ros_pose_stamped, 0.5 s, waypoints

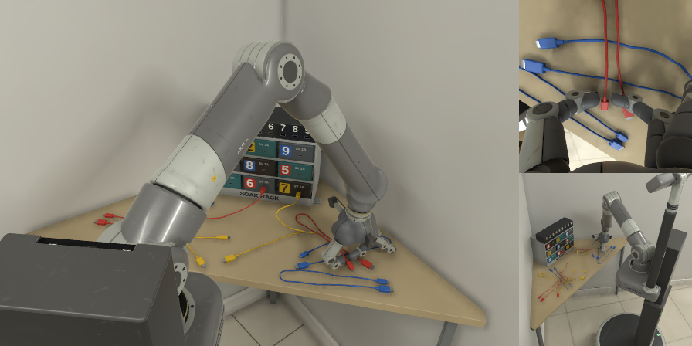R 512 -354 12, 9 5 -99, 56 -83 1, 15, tips 0 -21 158, 30 125 157, 0 18 161, -30 125 157. Base. Camera -419 -239 955, 80 10 -59, 12 -99 -1
pose: {position: {x: 0.5122, y: -0.3538, z: 0.0118}, orientation: {x: -0.954, y: -0.295, z: -0.050, w: 0.011}}
gripper: {position: 0.0155}
thumb: {thumb_x: 0.0000, thumb_y: -0.0208, thumb_z: 0.1579}
index: {index_x: 0.0303, index_y: 0.1248, index_z: 0.1567}
middle: {middle_x: 0.0000, middle_y: 0.0180, middle_z: 0.1605}
ring: {ring_x: -0.0303, ring_y: 0.1246, ring_z: 0.1572}
base: {forward: 0.0000, left: 0.0000, turn_left: 0.000}

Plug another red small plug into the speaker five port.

pose: {position: {x: 0.5120, y: -0.3538, z: 0.0120}, orientation: {x: -0.954, y: -0.296, z: -0.050, w: 0.010}}
gripper: {position: 0.0003}
thumb: {thumb_x: 0.0000, thumb_y: -0.0137, thumb_z: 0.1580}
index: {index_x: 0.0303, index_y: 0.1247, index_z: 0.1567}
middle: {middle_x: 0.0000, middle_y: 0.0083, middle_z: 0.1606}
ring: {ring_x: -0.0303, ring_y: 0.1246, ring_z: 0.1573}
base: {forward: 0.0002, left: 0.0000, turn_left: 0.000}
